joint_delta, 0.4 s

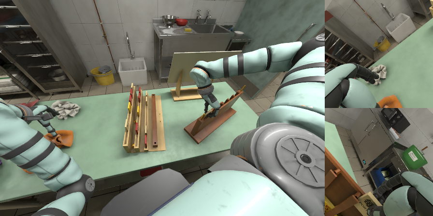R joints 102 95 -117 120 -107 118 -16, 272 -403 193, -3 1 -100, -98 -19 3, 5, tips 12 30 105, 20 48 105, 5 47 106. L joints 43 -9 15 122 55 -159 59, 484 199 238, 0 0 -100, -100 0 0, 81, tips 13 10 103, 18 -89 104, 3 -90 105. Torso joints 281. Base. Head -29 46. Camera 108 -40 605, 55 -33 -77, -48 -88 4

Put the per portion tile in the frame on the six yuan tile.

R535517506506486559469511t500494500i500507500m500508500 B500500500
